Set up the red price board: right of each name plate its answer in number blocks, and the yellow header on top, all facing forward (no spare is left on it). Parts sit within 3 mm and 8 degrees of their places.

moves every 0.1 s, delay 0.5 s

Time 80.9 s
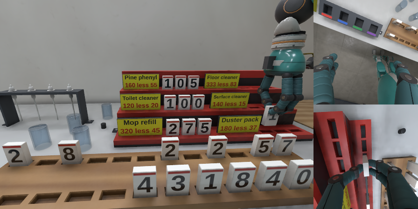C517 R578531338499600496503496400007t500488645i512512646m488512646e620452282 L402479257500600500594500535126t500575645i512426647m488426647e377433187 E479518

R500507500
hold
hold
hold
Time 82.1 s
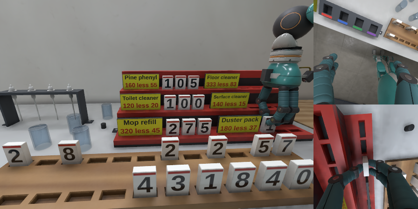C517 R578537338498600495502495400009t500487645i512513647m488514647e619453283 L402479257500600500594500535126t500575645i512426647m488426647e377433187 E479518

R481468476i500502500
R469475460500499500500
R463486451
R461496447500499499500
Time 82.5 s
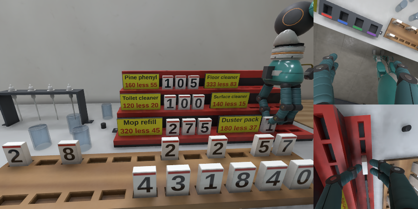C517 R578533336498600495503495400021t500480645i512519647m488519647e620452282 L402479257500600500594500535126t500575645i512426647m488426647e377433187 E479518

R460502447500498499500e493496505
R461507448e489497511
R466512454500499500500e486500517
R473518463e484503519
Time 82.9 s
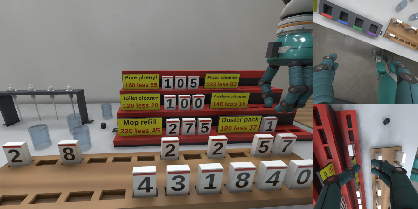C517 R566522321498600496503496400024t500479645i512520647m488520647e623448277 L402479257500600500594500535126t500575645i512426647m488426647e377433187 E479518

R483519478e488506515
R493519490e492507510
R498513497
R499505500
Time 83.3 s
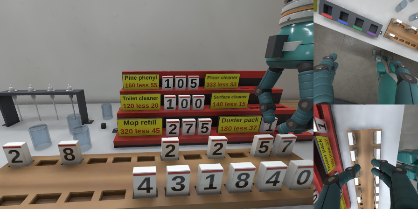C517 R550525299500600497505497400024t500479645i512521647m488520647e619447282 L402480257500600500594500535126t500575645i512426647m488426647e377433188 E479518

hold
hold
hold
R500506500500500499500t500504500i500495500m500495500
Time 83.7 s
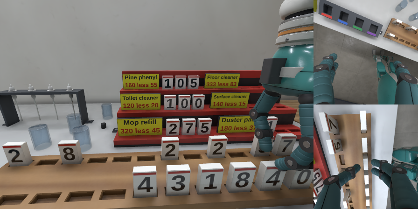C517 R545532293500600497505497400024t500479645i512521647m488520647e615450287 L402479257500600500594500535126t500575645i512426647m488426647e377433187 E479518

R500511500
R500511500t500504500i500495500m500495500
R500508500t500504500i500494500m500495500
R500505500t500504500i500495500m500495500
Rt500504500i500494500m500495500
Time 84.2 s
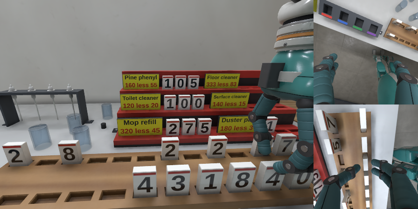C517 R545533293500600497505497400024t500479645i512520647m488520647e614450287 L402479257500600500594500535126t500575645i512426647m488426647e377433187 E479518

Rt500502500i500494500m500494500
R500497500t500502499i500497499m500497499
R500488500t500508497i500495497m500495497
R501477502t500513494i500492496m500492496
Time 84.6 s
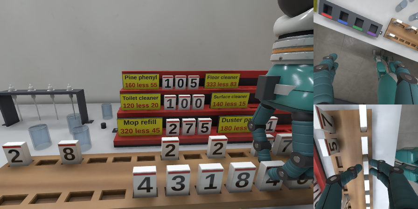C517 R545537293501600496505496400012t500484645i512514647m488514647e613452289 L402479257500600500594500535126t500575645i512426647m488426647e377433187 E479518

R508465509t500513494i500491496
R516458518t500513494i500490496m500491496
R527463528t500512495m500490496
R535472537
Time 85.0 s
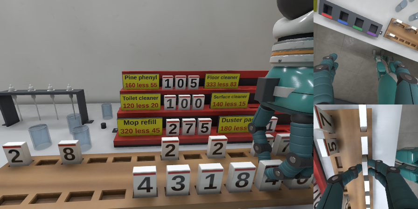C517 R545536293501600496505496400009t500485646i512511647m488511647e614451288 L402480257500600500594500535126t500575645i512426647m488426647e377433187 E479518

R540482542
R542489544
R543496544
R543501544
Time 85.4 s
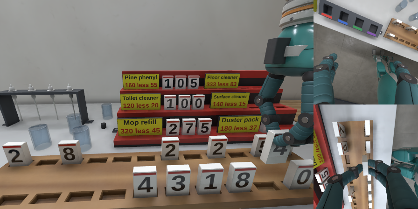C517 R550521299500600497506497400007t500487645i512511647m488511646e621446279 L402479257500600500594500535126t500575645i512426647m488426647e377433187 E479518

R542508543
R539516540
R529526530e494505510
R519532519501500499500e494504510
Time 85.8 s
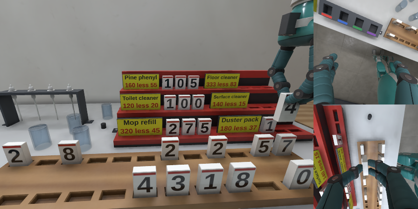C517 R567514317500600496505496400007t500487645i512511647m488511646e625446273 L402480257500600500594500535126t500575645i512426647m488426647e377433187 E479518

R509528510
R503521503
R500513500
hold
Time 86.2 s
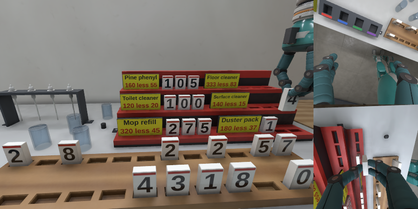C517 R586520336500600495505495400007t500487645i512511647m488511646e624448275 L402479257500600500594500535126t500575645i512426647m488426647e377433187 E479518

hold
hold
R500506499500501500500
R500512498500502501500
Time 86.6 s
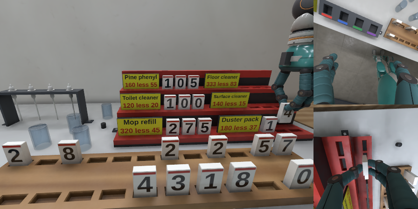C517 R589529338500600496505496400007t500487645i512511647m488511646e623450278 L402479257500600500594500535126t500575645i512426647m488426647e377433187 E479518

R500513498
R500511499
R499510500
R500509500
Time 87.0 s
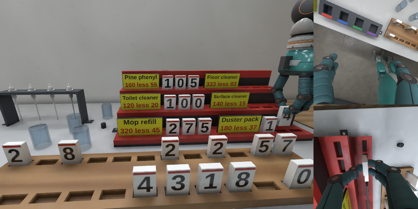C517 R588530338500600497505497400007t500487645i512511647m488511646e623450278 L402479257500600500594500535126t500575645i512426647m488426647e377433187 E479518

R500508500
R500506500
R500505499
hold
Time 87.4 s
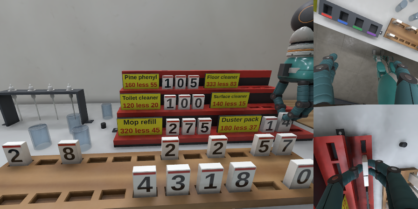C517 R588535338499600496504496400007t500487645i512511647m488511646e622452279 L402479257500600500594500535126t500575645i512426647m488426647e377433187 E479518

hold
R500505500499500500500t500509496i500493497m500493497
R500506499t500503499i500497499m500498499
Rt500499500i500501500m500501500
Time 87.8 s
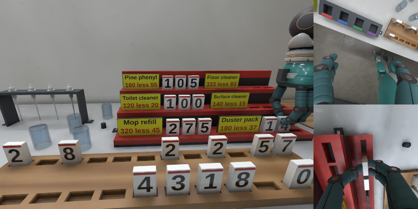C517 R588537338499600497503497400007t500487645i512510646m488511646e622452279 L402479257500600500594500535126t500575645i512426647m488426647e377433188 E479518

R500504498t500498500i500502500m500502500
R501499499t500496500i500503500m500503500
R501493499t500495500i500504500m500504500
R500479500t500492501i500507500m500507500
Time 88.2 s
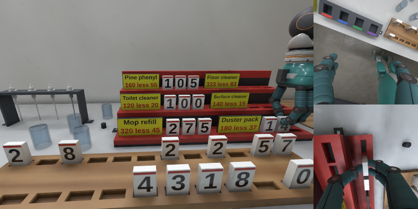C517 R588538338499600496503496400007t500487645i512511646m488511646e622452280 L402480257500600500594500535126t500575645i512426647m488426647e377433188 E479518

R496467499t500495501
R487458494
R476456487
R463471479
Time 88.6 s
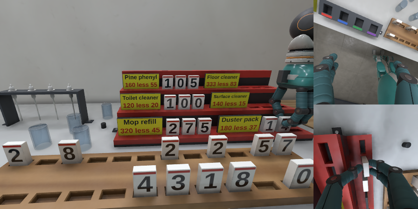C517 R589537337500600496503496400014t500483645i512514647m488515646e623452279 L402479257500600500594500535126t500575645i512426647m488426647e377433187 E479518

R452489473499499500500
R447499470e489497512
R446501469e485496516
R447501469e482496520
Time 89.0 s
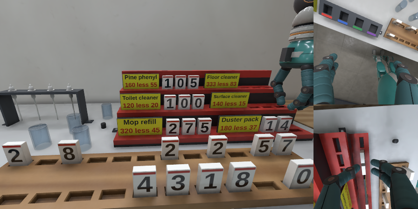C517 R583520334499600497504497400025t500478645i512520647m488520646e624448276 L402479257500600500594500535126t500575645i512426647m488426647e377433187 E479518

R446502469
R446502469
R446501469
R447502470499499500500
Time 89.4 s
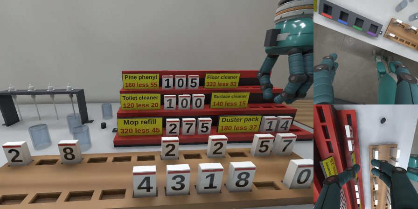C517 R561518322500600496505496400025t500478645i512520647m488521646e620447280 L402479257499600500594500535126t500575645i512426647m488426647e377433187 E479518

R447503470e455496528
R448507470e451498526
R451513471e450502523
R461521476
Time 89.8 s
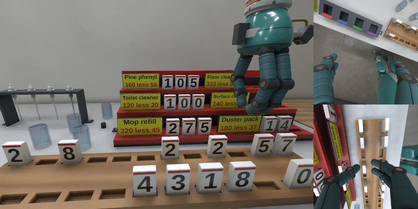C517 R538518308500600496505496400025t500478645i512520647m488521646e608446291 L402479257499600500594500535126t500575645i512426647m488426647e377433187 E479518

R472526483
R485526491
R495520497
R500512500
